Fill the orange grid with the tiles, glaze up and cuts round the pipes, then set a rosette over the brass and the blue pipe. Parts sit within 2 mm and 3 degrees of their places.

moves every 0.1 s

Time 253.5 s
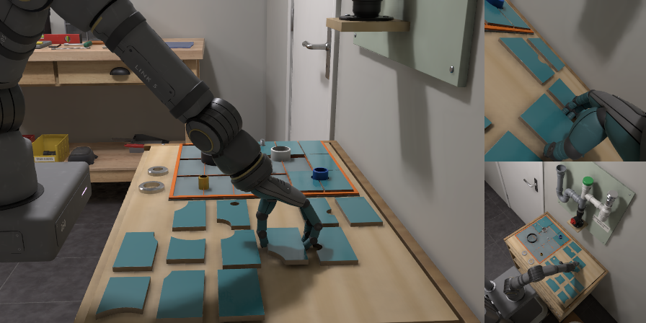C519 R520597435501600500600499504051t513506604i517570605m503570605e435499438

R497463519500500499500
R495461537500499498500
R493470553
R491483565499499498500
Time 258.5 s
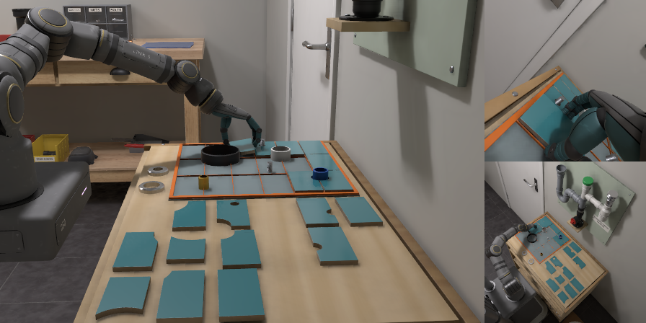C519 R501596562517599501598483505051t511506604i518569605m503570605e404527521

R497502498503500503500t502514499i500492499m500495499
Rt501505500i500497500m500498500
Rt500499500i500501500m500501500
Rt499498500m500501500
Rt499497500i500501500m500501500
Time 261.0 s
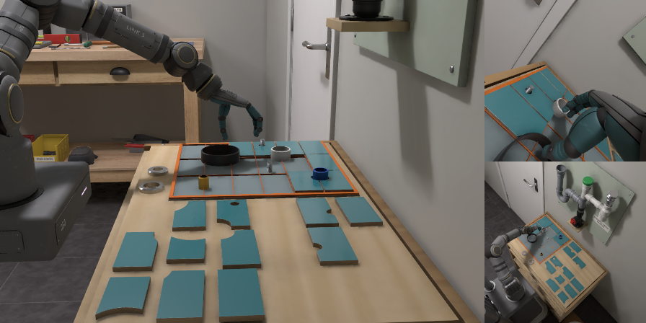C519 R501585543513599502599487505059t513504605i518575605m504576605e403508511

R500500425499499502500
R500500425499499502500
R500500425499499503500
R500500425
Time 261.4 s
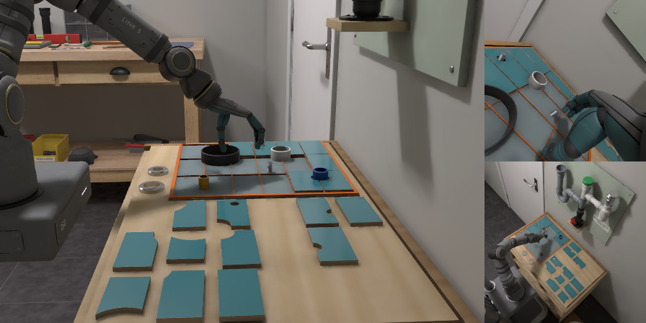C519 R501584519511599501599489506059t513504605i518576605m504576605e407496498

R500500425500500503500
R500500426
R501500430500500502500
R501500436499500502500
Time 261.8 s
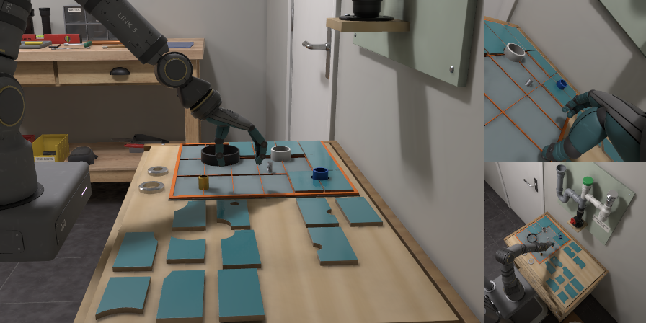C519 R501585495508600502599492506059t513504605i518576605m504576605e413489481

R501499444499500502500
R501499453
R501499460500500501500
R501500464500500501500
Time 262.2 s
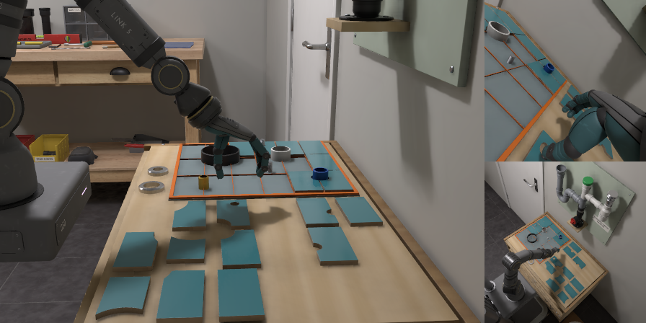C519 R501585478506600501600494507059t513504605i518576605m504576605e416486468

R501499466500500501500
R500499466500500502500
R500499465
R501499464
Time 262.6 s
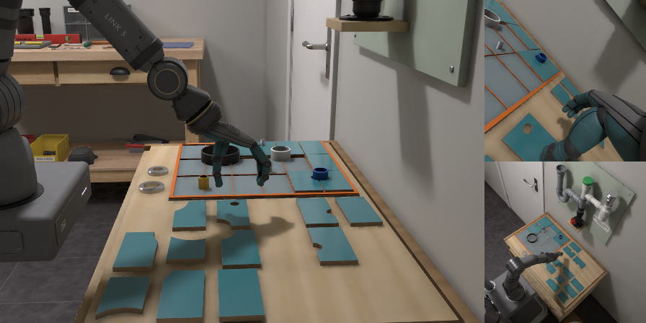C519 R501585467505600500600495507059t513504605i518576605m504576605e416486458

R501499464500500501500
R501501458
R501503446500500502500e498507461
R501508438e499511455
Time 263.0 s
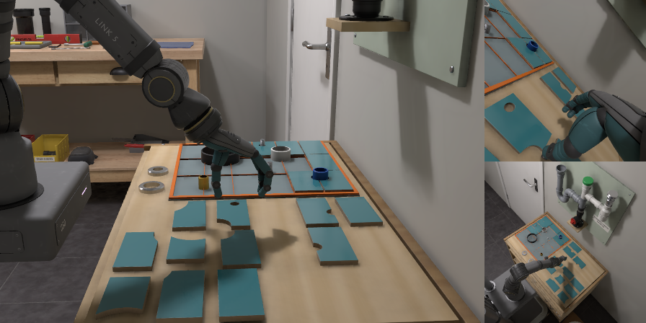C519 R502585454503600500600497508059t513504605i518576605m504576605e416487448

R501515437500500502500e502515454
R500519447e504516459
R500519459e505515468
R500514474500500501500e504510479
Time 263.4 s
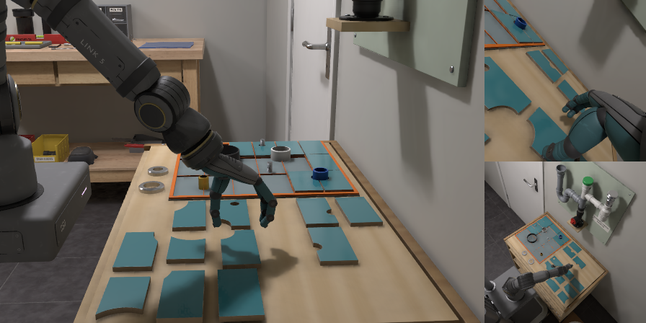C519 R502590436502600500600498508059t513504605i518576605m504576605e417492434

R500509486e503506490
hold
hold
hold
